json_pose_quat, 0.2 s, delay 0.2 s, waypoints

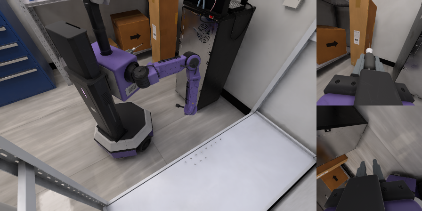R 363 -417 334, 54 35 -77, -68 -36 -64, 23. L 488 300 558, 100 0 0, 0 -100 -5, 29. Base. Camera -403 -727 1312, 51 41 -76, 60 -80 -3
{"right": {"position": [0.363, -0.417, 0.334], "rotation": [0.306, -0.809, 0.477, -0.154], "gripper": 0.023}, "left": {"position": [0.488, 0.300, 0.558], "rotation": [0.019, -0.706, 0.017, -0.707], "gripper": 0.029}, "base": [0.000, 0.000, 0.000]}

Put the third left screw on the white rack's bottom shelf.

{"right": {"position": [0.458, -0.348, 0.389], "rotation": [0.406, -0.761, 0.463, -0.203]}, "left": {"rotation": [0.017, -0.709, 0.017, -0.705], "gripper": 0.020}, "base": [0.000, 0.000, -0.001]}
